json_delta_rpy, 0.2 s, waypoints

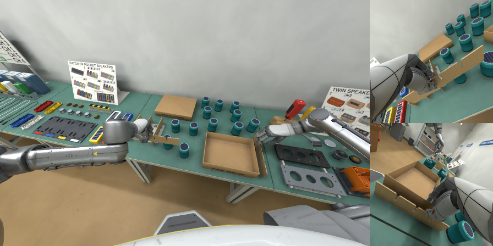R 438 -482 89, 6 17 -98, 33 92 18, 17, tips 16 34 134, 25 67 135, 7 67 135, -11 43 71. L 527 121 143, 7 -3 -100, -95 31 -8, 0, tips 17 -44 134, 26 -58 135, 7 -58 135, -11 -44 65. Base. Camera 132 -12 657, 67 -9 -74, -14 -99 0

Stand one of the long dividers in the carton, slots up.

{"right": {"position": {"x": 0.1, "y": -0.3, "z": -0.2}, "thumb": {"thumb_x": -0.2, "thumb_y": -0.2, "thumb_z": 0.0}, "index": {"index_x": 0.1, "index_y": -0.5, "index_z": 0.1}, "middle": {"middle_x": 0.1, "middle_y": 0.6, "middle_z": 0.2}, "ring": {"ring_x": 0.8, "ring_y": 0.0, "ring_z": 0.1}}, "left": {"position": {"x": -0.2, "y": -55.4, "z": 5.1}, "rotation": {"roll": 0.1, "pitch": 0.1, "yaw": 1.5}, "thumb": {"thumb_x": 1.0, "thumb_y": -16.2, "thumb_z": -6.1}, "index": {"index_x": -2.5, "index_y": 8.6, "index_z": -3.9}, "middle": {"middle_x": -0.7, "middle_y": 6.9, "middle_z": -3.6}, "ring": {"ring_x": 0.0, "ring_y": -1.0, "ring_z": -3.0}}, "base": {"forward": -0.1, "left": -0.2, "turn_left": 0.0}}
